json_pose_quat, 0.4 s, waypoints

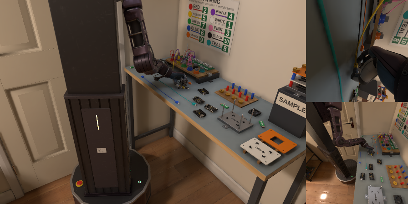R 122 -454 805, -60 -48 -64, 62 -78 1, 3, tips 14 27 90, 17 48 92, 5 37 60, -8 34 53, -18 33 49. Base. Camera -1053 -221 1446, 85 -4 -53, -4 -100 1
{"arm": {"position": [0.122, -0.454, 0.805], "rotation": [0.143, 0.855, 0.298, -0.399], "gripper": 0.003, "thumb": [0.014, 0.027, 0.090], "index": [0.017, 0.048, 0.092], "middle": [0.005, 0.037, 0.060], "ring": [-0.008, 0.034, 0.053], "little": [-0.018, 0.033, 0.049]}, "base": [0.000, 0.000, 0.000]}

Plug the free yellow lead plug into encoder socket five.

{"arm": {"position": [0.121, -0.453, 0.802], "rotation": [0.143, 0.856, 0.299, -0.396], "gripper": 0.000, "thumb": [0.017, 0.045, 0.080], "index": [0.019, 0.029, 0.080], "middle": [0.005, 0.036, 0.055], "ring": [-0.008, 0.034, 0.051], "little": [-0.018, 0.033, 0.046]}}
